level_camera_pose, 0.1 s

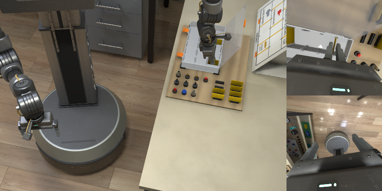R -376 1398 795, 0 100 0, -100 0 -8, 110. L 329 1512 1252, 26 96 -6, -22 0 -98, 12. Base. Camera 1554, 0 82 57, 100 -1 0
R406850449500600500400500492110 L582878563526596494478500402012 B500500500

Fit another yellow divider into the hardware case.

R406849449
